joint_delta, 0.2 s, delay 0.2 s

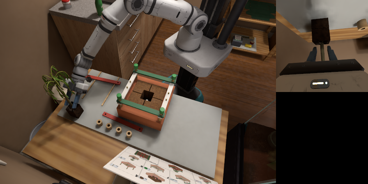R joints 21 57 80 94 35 -124, 824 -150 108, 75 33 -57, -40 92 0, 36. Torso joints 489. Camera 857 387 797, -39 -42 -82, -72 70 -1

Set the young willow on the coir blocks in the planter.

R499503497500499500464
